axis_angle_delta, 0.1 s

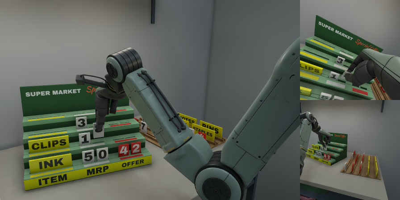R 555 308 134, 15 15 -98, 98 -13 13, 0, tips 20 47 148, 23 66 150, 8 54 76, -14 52 68. Base. Camera -169 424 416, 90 -35 -27, -36 -93 3

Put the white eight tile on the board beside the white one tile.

position: 0.0 0.3 -0.8; rotation: 0.52 0.18 0.83 1.0; thumb: 0.3 1.4 -0.5; index: 0.2 -1.5 -0.5; middle: 0.0 0.0 0.0; ring: 0.0 0.0 0.0
base: 0.0 0.0 0.0
